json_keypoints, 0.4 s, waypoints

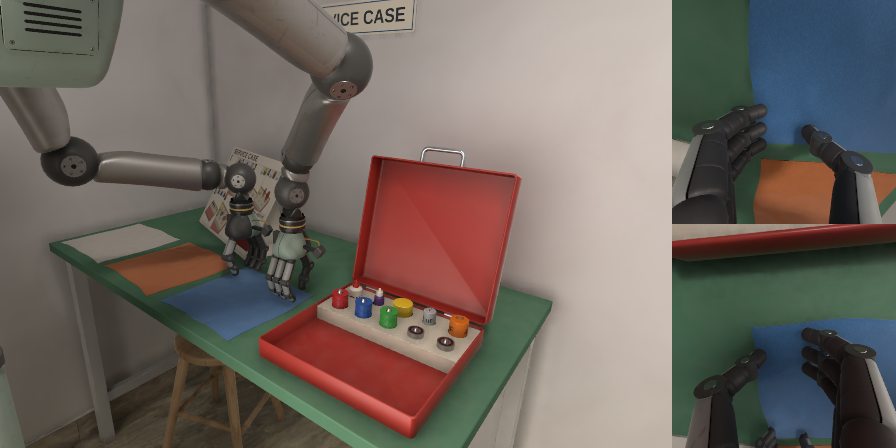R 488 -89 26, 0 0 -100, -100 0 0, 40, tips 0 -30 145, 23 28 146, 0 28 146, -23 28 146. L 495 91 29, 0 0 -100, -100 1 0, 39, tips 0 29 145, 23 -28 146, 0 -28 146, -23 -28 146. Base. Camera -170 -696 481, 76 56 -31, 60 -80 2
{"right": {"points": [487.6, -88.6, 146.2, 518.0, -89.1, 26.3, 458.1, -89.2, 26.1], "thumb": [0.0, -29.7, 144.6], "index": [23.0, 28.2, 146.5], "middle": [0.0, 27.9, 146.2], "ring": [-23.0, 28.0, 146.4]}, "left": {"points": [495.2, 90.8, 148.9, 465.2, 91.5, 28.9, 524.6, 91.0, 28.8], "thumb": [0.0, 29.4, 145.1], "index": [23.0, -27.5, 146.2], "middle": [0.0, -27.7, 146.4], "ring": [-23.0, -27.5, 146.3]}, "base": [0.0, 0.0, 0.000]}

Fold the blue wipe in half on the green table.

{"right": {"points": [487.7, -88.4, 144.6, 518.4, -88.9, 24.7, 457.9, -89.0, 24.5], "thumb": [0.0, -30.2, 144.5], "index": [23.0, 27.7, 146.5], "middle": [0.0, 27.8, 146.8], "ring": [-23.0, 27.5, 146.4]}, "left": {"points": [495.2, 90.6, 147.6, 465.5, 91.5, 27.6, 525.2, 91.0, 27.6], "thumb": [0.0, 29.0, 144.7], "index": [23.0, -27.9, 146.3], "middle": [0.0, -27.5, 147.2], "ring": [-23.0, -27.8, 146.4]}, "base": [-0.1, 0.1, 0.000]}
